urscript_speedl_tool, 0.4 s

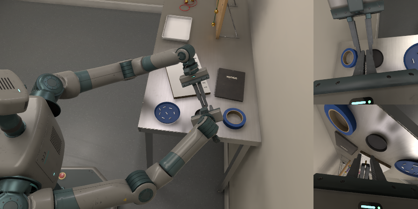R 247 1066 749, 18 62 77, -91 39 -10, 30. L 233 1043 761, 38 74 -55, -91 40 -10, 4. Camera 1155, 1 81 59, 100 -1 0

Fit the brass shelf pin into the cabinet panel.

speedl(in_tool([-0.003, 0.003, 0.004, 0.00, -0.01, -0.07]), a=5) # right
rq_move(195) # right
speedl(in_tool([-0.045, -0.006, -0.057, 0.04, -0.11, -0.25]), a=5) # left
rq_move(255) # left
